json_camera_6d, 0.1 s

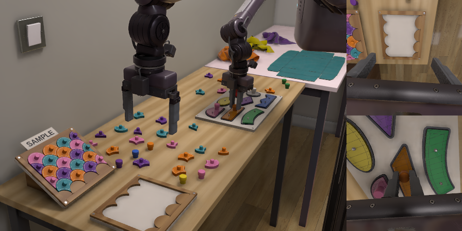R 235 -38 1511, -2 91 41, 74 29 -61, 19. L -51 14 895, -1 91 41, 84 23 -49, 110. Base. Camera 609, 1 -92 -40
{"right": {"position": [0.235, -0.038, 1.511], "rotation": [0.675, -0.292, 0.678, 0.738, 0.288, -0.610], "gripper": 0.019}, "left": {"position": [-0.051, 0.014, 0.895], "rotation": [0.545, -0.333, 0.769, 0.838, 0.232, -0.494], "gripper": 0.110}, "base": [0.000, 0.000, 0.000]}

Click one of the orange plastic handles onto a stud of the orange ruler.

{"right": {"position": [0.235, -0.025, 1.517], "rotation": [0.676, -0.291, 0.677, 0.737, 0.284, -0.614], "gripper": 0.000}, "left": {"position": [-0.052, 0.014, 0.895], "rotation": [0.545, -0.333, 0.769, 0.838, 0.231, -0.494], "gripper": 0.110}, "base": [0.000, 0.000, 0.000]}
